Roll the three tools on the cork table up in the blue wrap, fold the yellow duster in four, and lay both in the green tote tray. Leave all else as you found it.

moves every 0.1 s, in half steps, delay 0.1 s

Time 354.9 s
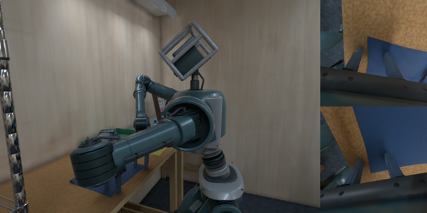C509 R475607472497600496410499543046e474506534 L451606425501600504410499543044e464543349

R495506505 L493506505
R495506505498500498490 L493506503498500498490
R493506505498500498490e501502504 L491506504
R495506505498500498490 L493506503498500498490
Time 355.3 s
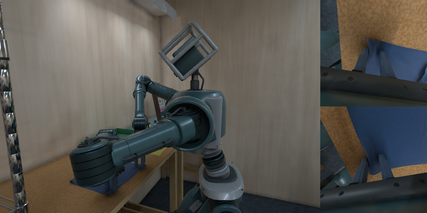C509 R473607473497600497410499543022e474506535 L449606426500600504410499543021e463543350

R492508507500502498490 L491506504500500498490
R495508505498502498494 L493506503500500498494
R492508507500500498495 L491506504500500498495
R492508507 L491506504
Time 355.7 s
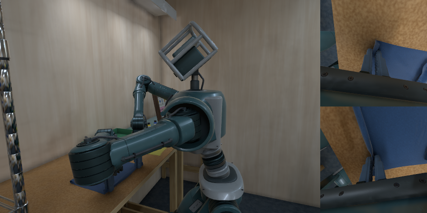C509 R472607474497600496410499543005e475506536 L448606426501600504410499543007e462543351

hold
hold
hold
R488468508 L484468507
